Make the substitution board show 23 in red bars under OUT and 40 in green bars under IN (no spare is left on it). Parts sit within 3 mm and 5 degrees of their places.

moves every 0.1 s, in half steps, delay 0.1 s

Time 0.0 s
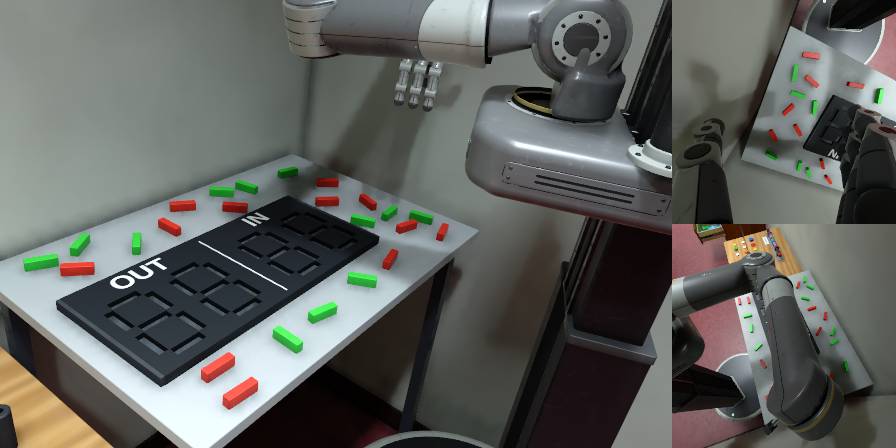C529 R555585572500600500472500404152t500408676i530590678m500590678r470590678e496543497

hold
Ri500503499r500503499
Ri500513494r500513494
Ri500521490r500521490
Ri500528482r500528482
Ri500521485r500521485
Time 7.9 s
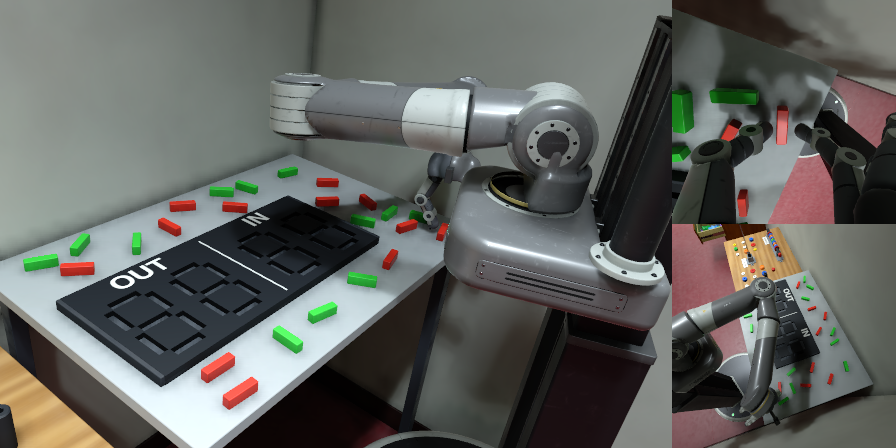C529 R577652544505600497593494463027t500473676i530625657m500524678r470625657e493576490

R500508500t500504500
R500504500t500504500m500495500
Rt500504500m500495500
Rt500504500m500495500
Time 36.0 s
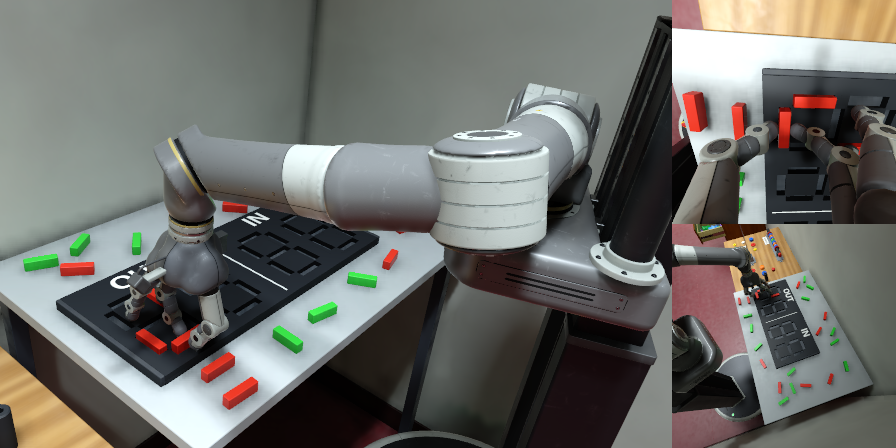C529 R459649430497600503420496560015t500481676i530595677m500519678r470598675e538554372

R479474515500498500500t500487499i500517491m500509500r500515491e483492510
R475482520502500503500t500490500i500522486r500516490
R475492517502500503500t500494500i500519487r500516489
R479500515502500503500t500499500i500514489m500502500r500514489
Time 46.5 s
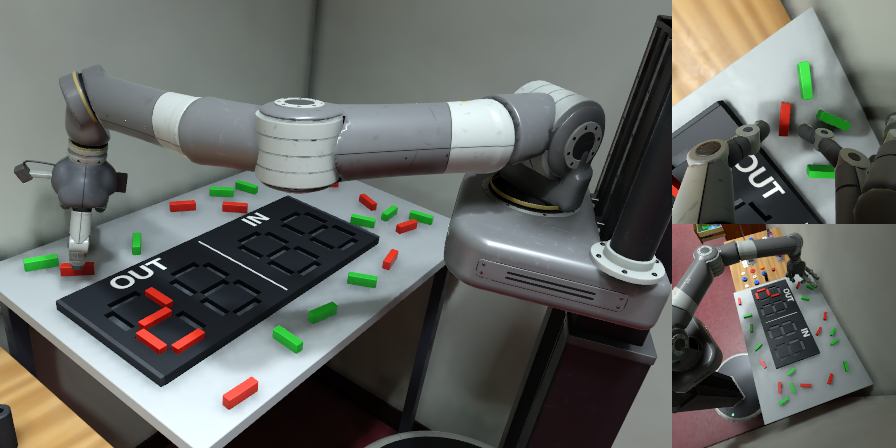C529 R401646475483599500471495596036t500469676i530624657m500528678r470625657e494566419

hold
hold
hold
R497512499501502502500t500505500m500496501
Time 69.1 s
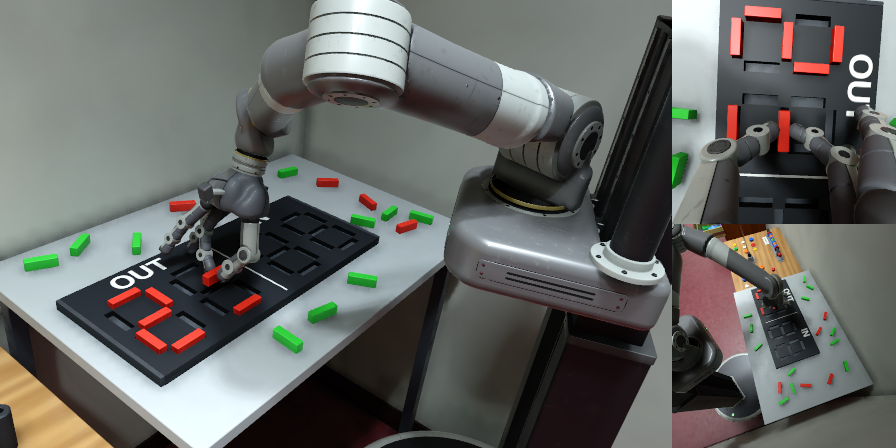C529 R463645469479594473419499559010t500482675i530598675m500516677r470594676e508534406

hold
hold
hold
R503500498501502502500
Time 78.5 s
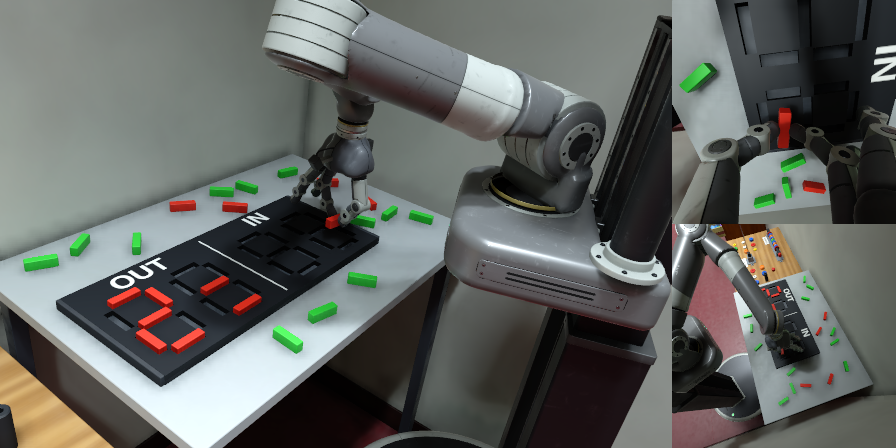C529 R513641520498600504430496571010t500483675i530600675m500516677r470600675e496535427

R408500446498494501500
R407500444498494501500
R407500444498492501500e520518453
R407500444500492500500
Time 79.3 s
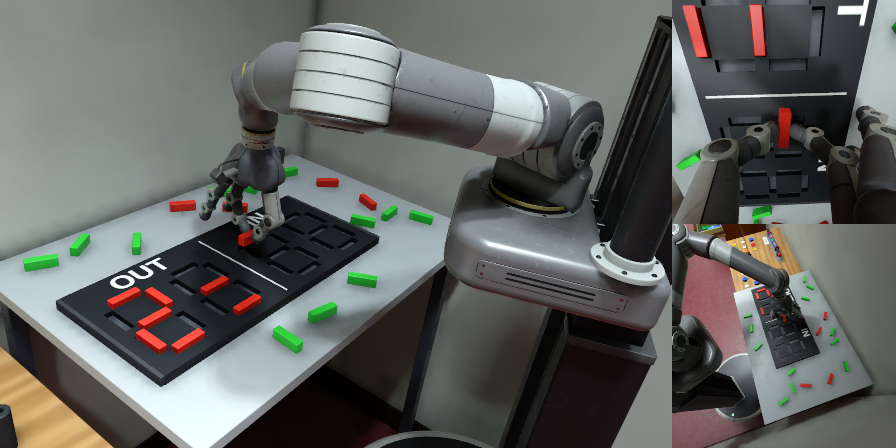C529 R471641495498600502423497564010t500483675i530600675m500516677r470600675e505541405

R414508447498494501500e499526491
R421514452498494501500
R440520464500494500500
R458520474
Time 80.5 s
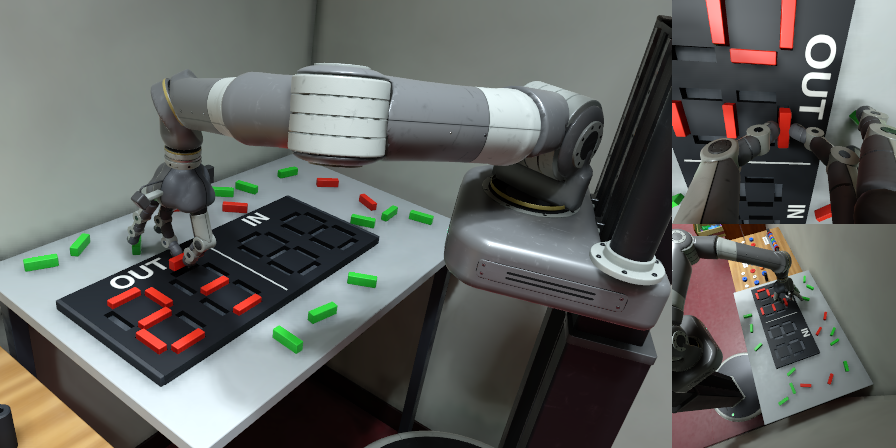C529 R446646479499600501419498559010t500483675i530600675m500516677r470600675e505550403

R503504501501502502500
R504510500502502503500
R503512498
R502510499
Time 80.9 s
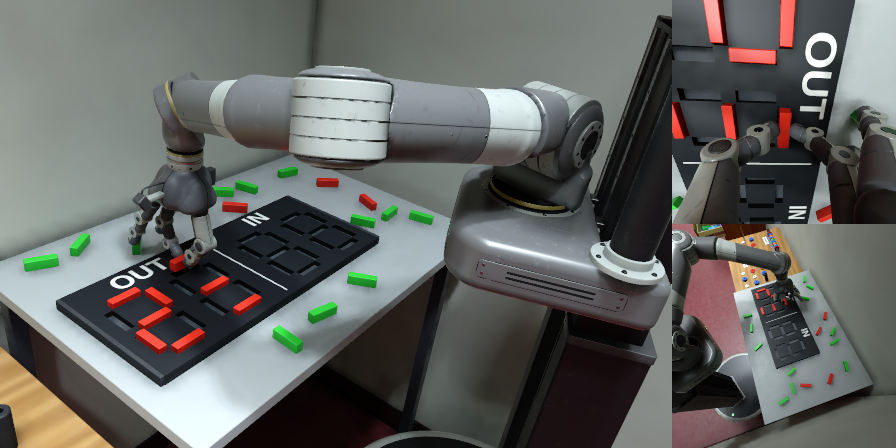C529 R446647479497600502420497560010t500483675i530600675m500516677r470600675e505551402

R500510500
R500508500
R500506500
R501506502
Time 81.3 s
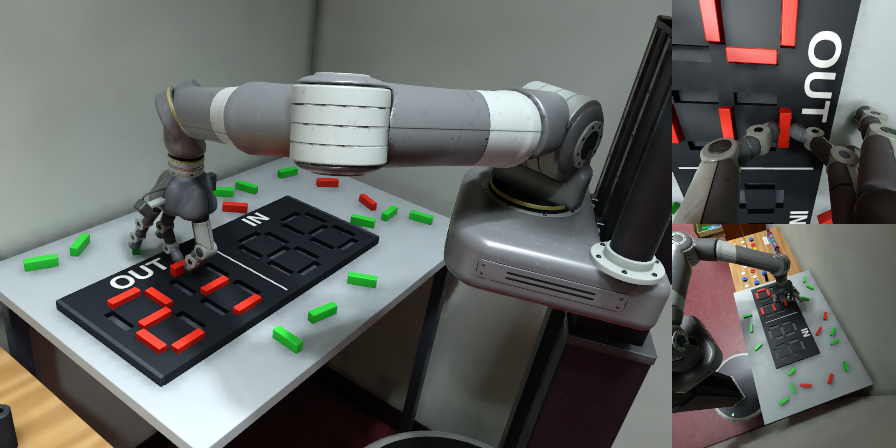C529 R446649479497600502420496560010t500483675i530600675m500516677r470600675e505552402

Re501510497
R500504500
hold
hold
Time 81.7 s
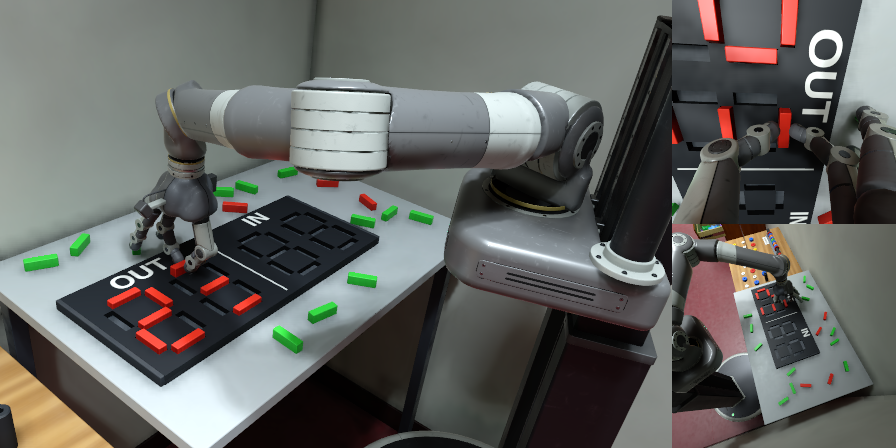C529 R446650479497600502420496560010t500483675i530600675m500516677r470600675e505553402

Rt500505498m500492497
R500500500t500501500m500499500
R500496500t500498500m500501500
R498492501t500497500m500503500
R494482506t500496500m500503500
R488474512t500491500i500507496m500508500r500507496
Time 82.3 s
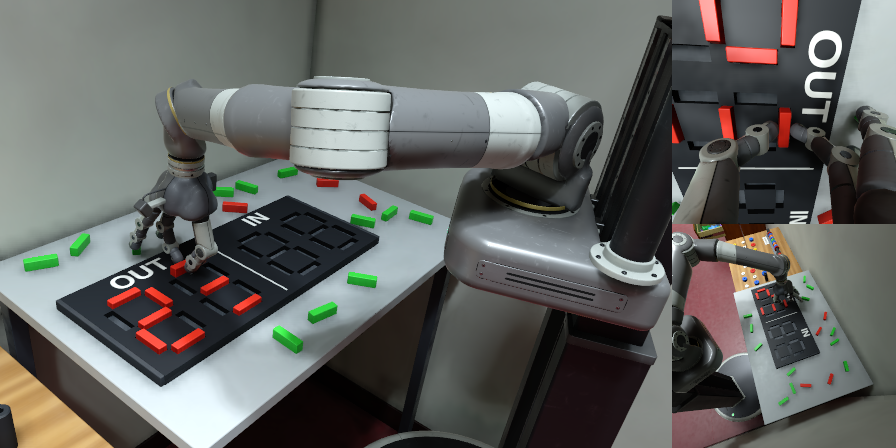C529 R446649479497600502420496560014t500481676i530600675m500518678r470600675e505553402

R480476517501500502500t500489500i500514491m500509500r500514491
R475482520502500503500i500515490r500518487
R476492519504500502500i500514490m500505500r500517488
R481500514502500503500i500513490r500512490
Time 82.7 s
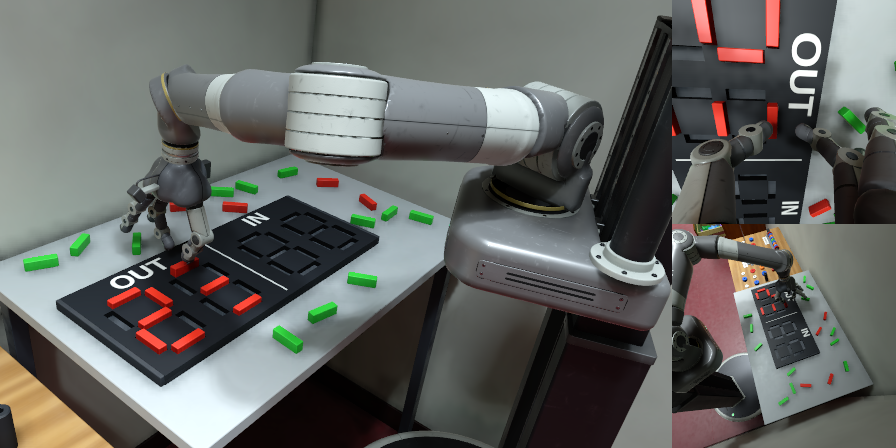C529 R442644482496600503420495560032t500471676i530611668m500527678r470611668e504550405

R491510508r500508494e495518503
R499516503501500502500i500506495e500520496
R502520496r500505496
R502518496i500502498
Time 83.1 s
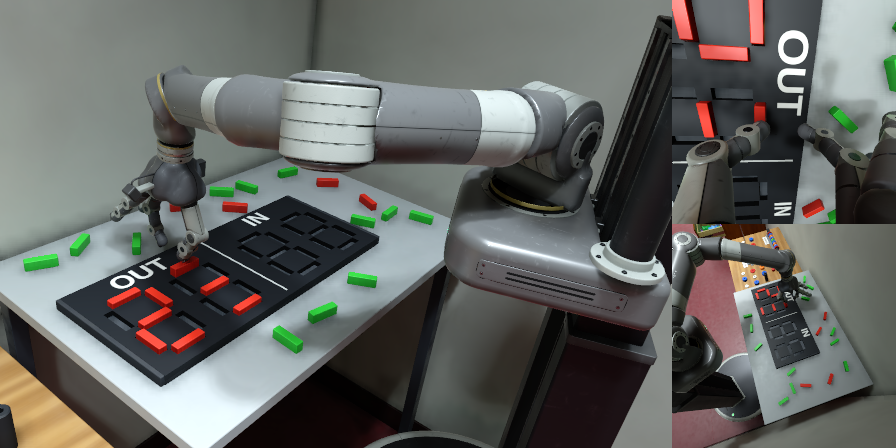C529 R440646484494600504420493559036t500469675i530623659m500529678r470621660e502553406

R502516499r500502498
Rt500498501
hold
hold
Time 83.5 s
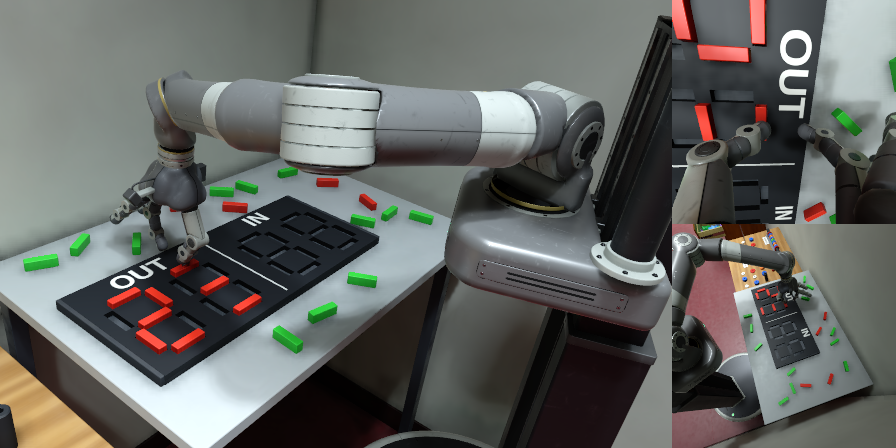C529 R440647484495600504420493560035t500470675i530625657m500529678r470624657e502554406

R500496500t500497502
R501482502
R506472517501506502500
R510470536500514500500t500501500
R516482556500522500500e483496529
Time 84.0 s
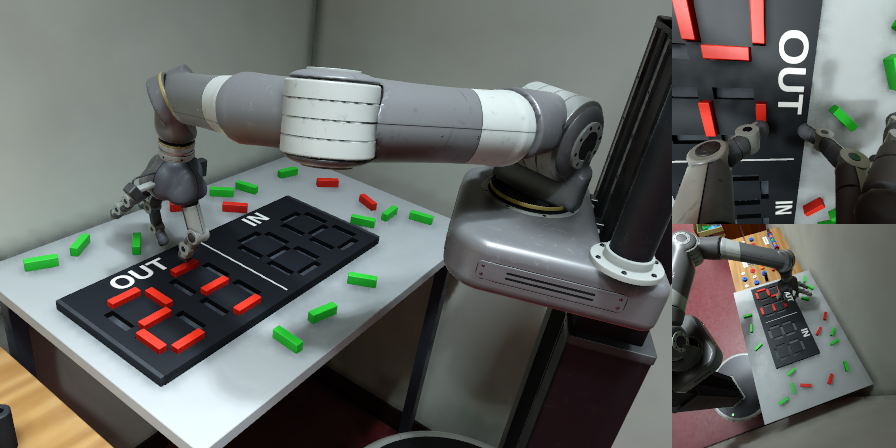C529 R441644485494600504421493561038t500467677i530625657m500529678r470624657e502551406

R520492572500528500500e476510538
R525498583500532500500e473512547
R525498588500534500500e473508552
R527500587499534498500e473510556
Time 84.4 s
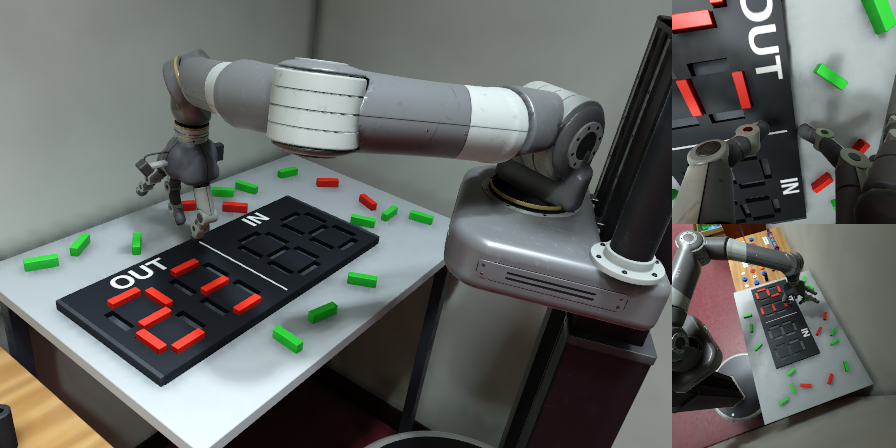C529 R445641500495600505435493576037t500468676i530625657m500529678r470624657e498552414

R526500585499534498500e474516558
R525500588500534500500e477514558
R525500588500534500500e478516563
R525500588500534500500e480518564
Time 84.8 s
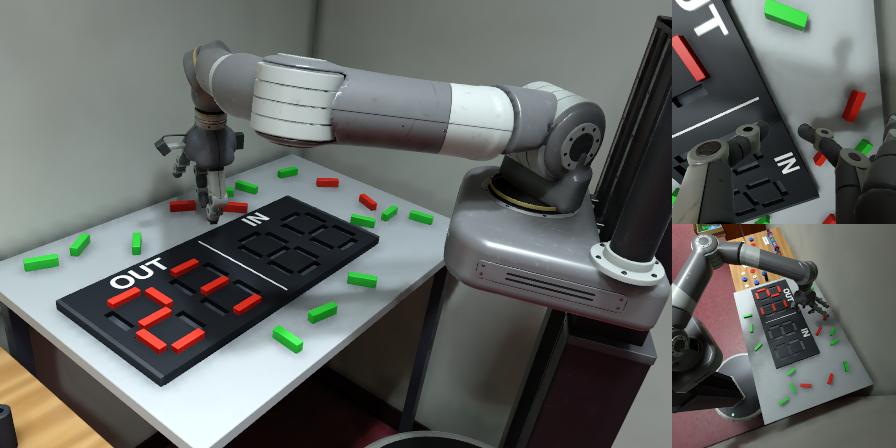C529 R451641520498600505457494590037t500469676i530625657m500529678r470624657e492555427

R524502586500534500500
R523510580500530500500
R522516574501528502500
R518520557501522502500e493524546
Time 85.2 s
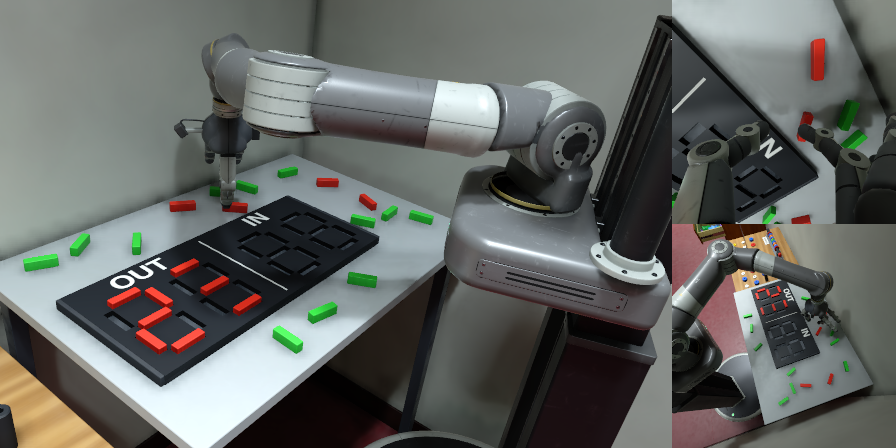C529 R456642538500600505481495598037t500469676i530625657m500529678r470624657e488558443

R512520539501516502500e495528531
R506514522500510500500
R503506512
hold
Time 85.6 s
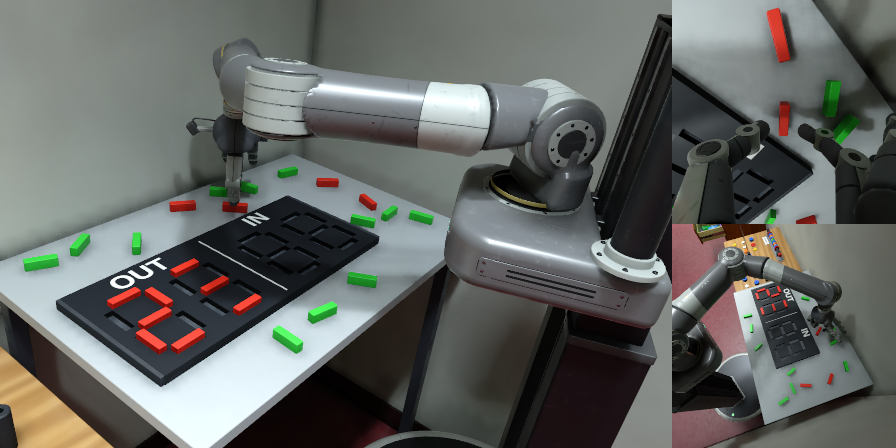C529 R459646548500600505495495600037t500469676i530625657m500529678r470624657e487562451

R501500502
hold
hold
R498512501t500505499m500497500
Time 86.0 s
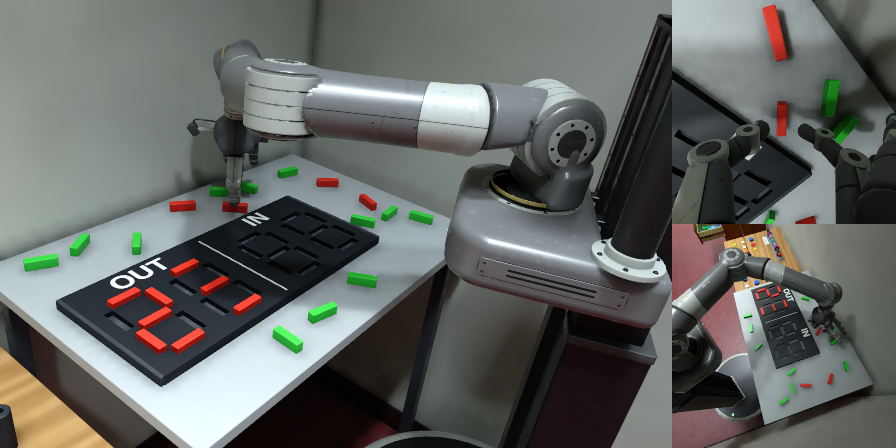C529 R459646549500600505495495600037t500469676i530625657m500529678r470624657e487563452

R497524499t500506499m500496500
R500526500
R500522500501500502500t500505500m500496500
R500516500t500505500m500496500
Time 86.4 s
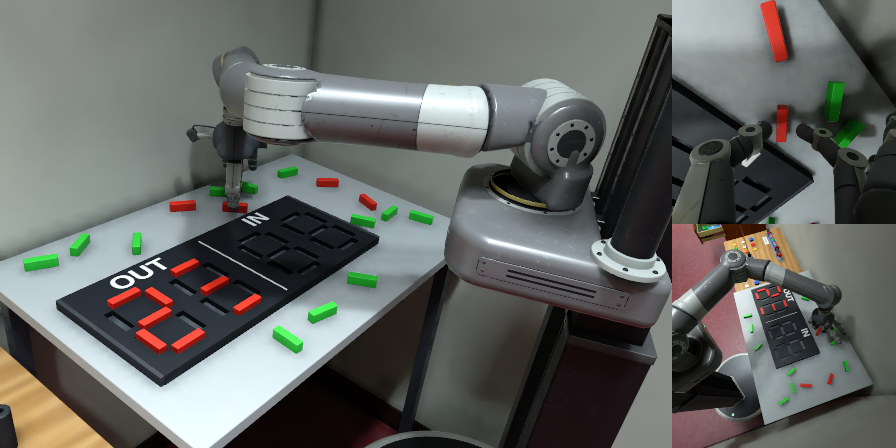C529 R459650549500600505495495600030t500473676i530625657m500526678r470624657e487565452

R500510500m500496500
Rt500505500m500496500
Rt500504500m500496500
Rt500504500m500496500
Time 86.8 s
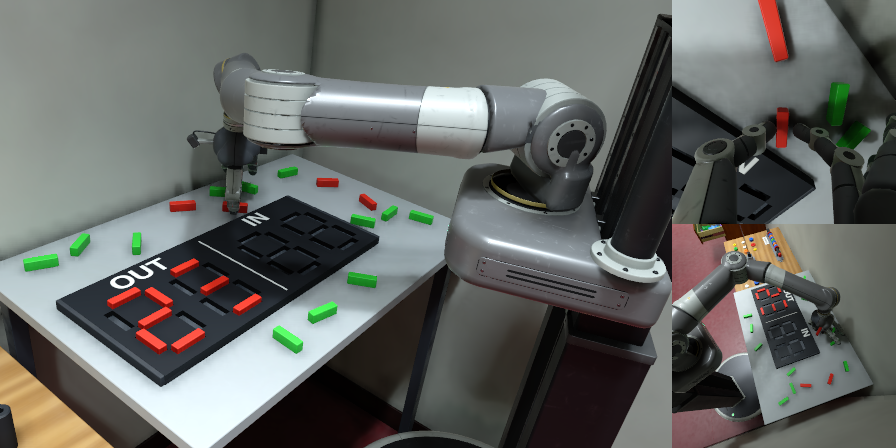C529 R459653549499600505495495600021t500478676i530625657m500522678r470624657e487566452

Rt500504500m500496500
Rt500504500m500496500
Rt500501500m500499500
Rt500503499i500498502m500494498r500498501
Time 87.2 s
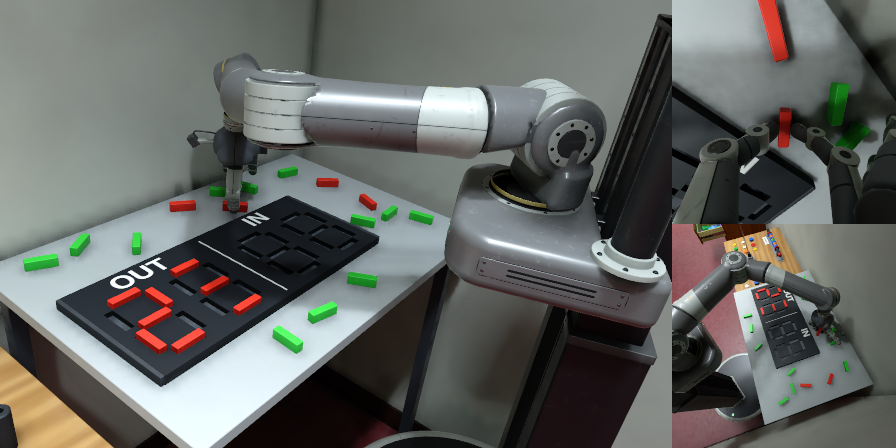C529 R459653549499600505495495600013t500482676i530625657m500518678r470624657e487566452

R500496500t500507497i500493506m500488495r500494505
R500488500t500511496m500483493r500493506
R502474499t500511495i500492506r500492506
R501462495500502500500i500492506m500484494r500492506e501484490
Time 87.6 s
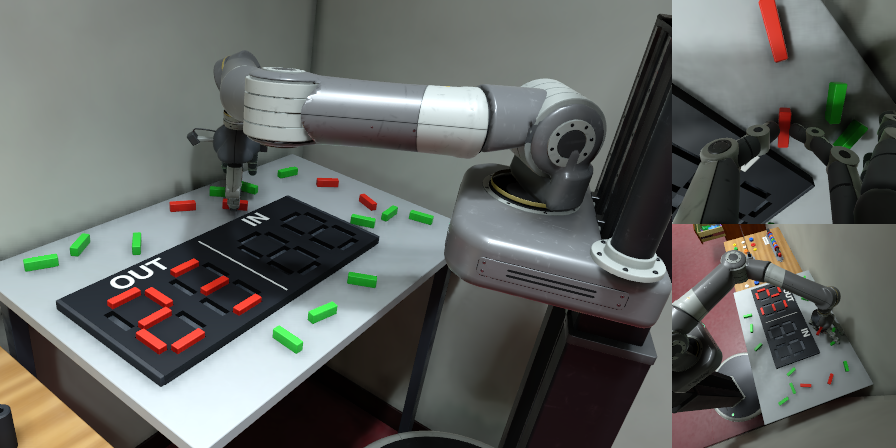C529 R459651549499600505495495600011t500482676i530619662m500516677r470619662e487565452

R501456478499506498500t500511496i500492506r500492506
R500458458499512498500i500492505r500492505
R499468433500520500500i500492505r500492505
R502482412499526498500i500492505r500492505e514500416
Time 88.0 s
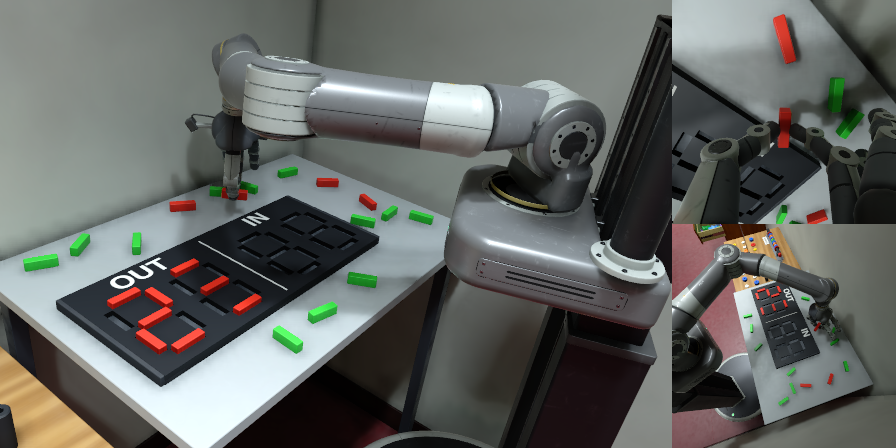C529 R459642542499600505502495600010t500483675i530610668m500517677r470609669e487561447

R501492398497528499500i500492505r500492505e519512411
R500498397497530499500i500492505m500483493r500492505
R502502396497532499500i500493504r500493504
R503504393497532499500
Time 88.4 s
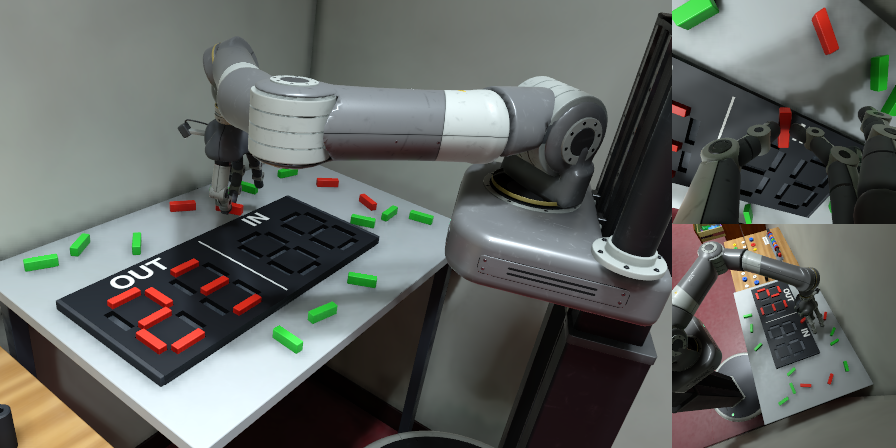C529 R459640520500600504524496597010t500483675i530601674m500517677r470600674e492562427

R501500394497532499500e538520413
R502502396497530499500
R501508401497528499500
R500512411497526499500
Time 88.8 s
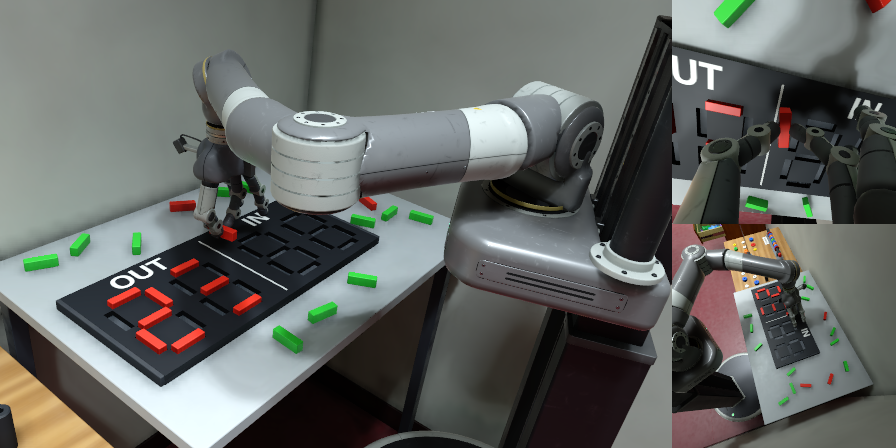C529 R460641497501600503547497588010t500483675i530598676m500517677r470597676e500566408

R502520431497520499500e535526453
R500522451497514499500e527530467
R499516472498508501500e514516484
R499508487500504500500e506506494
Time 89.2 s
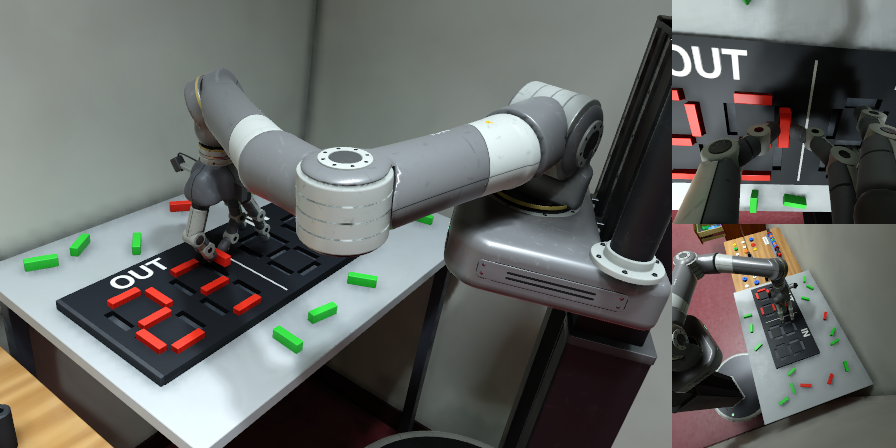C529 R460645483501600502559497581010t500483675i530598676m500517677r470597676e508572396

R501504495
hold
hold
hold
R498506501
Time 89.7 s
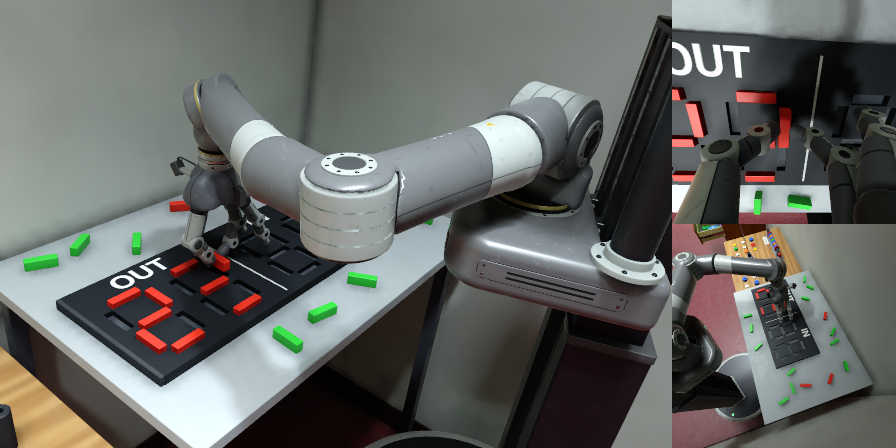C529 R460646482501600503560497580010t500483675i530598676m500517677r470597676e510573395

R497512499499498498500
R498514501
R500512500
R500508500
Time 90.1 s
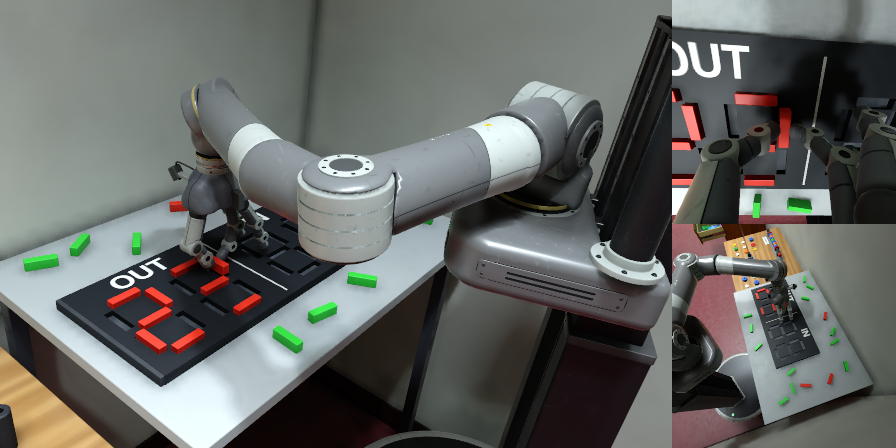C529 R460648482502600502559497581010t500483675i530598676m500517677r470597676e509573396

R500506500
R501506502
R501508502
hold
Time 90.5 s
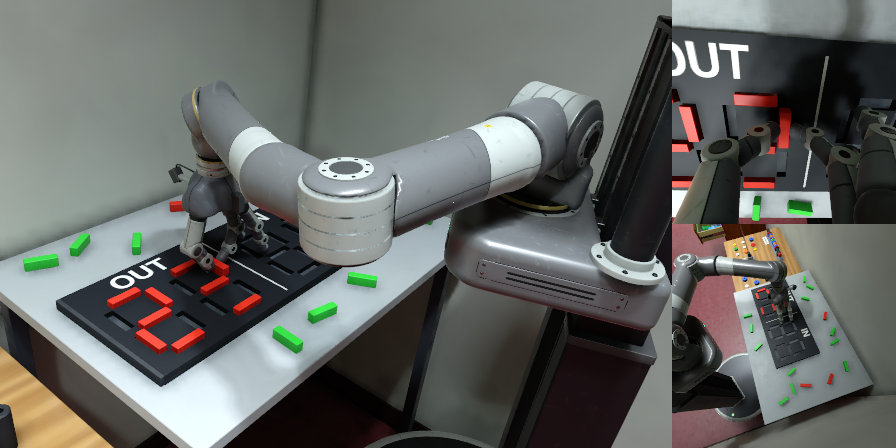C529 R460649481502600502559497581010t500483675i530598676m500517677r470597676e509574396

R500508500
hold
hold
R500508500
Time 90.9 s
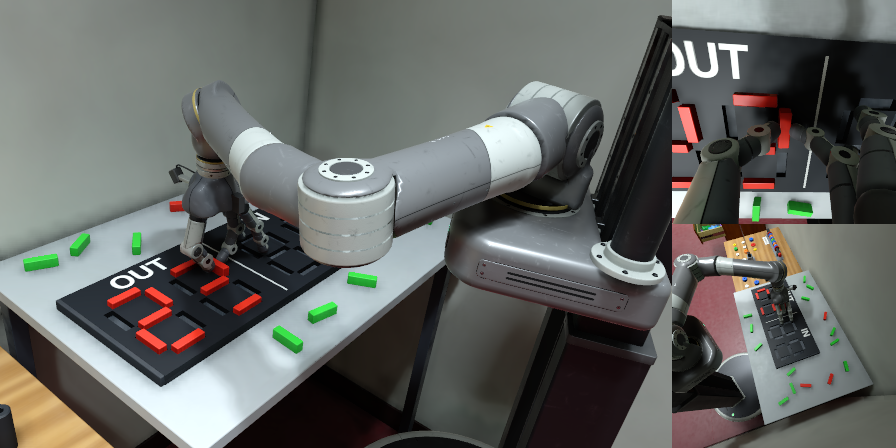C529 R460649482502600502559497581010t500484675i530598676m500517677r470597676e509574396

hold
R500510500
hold
R500508500
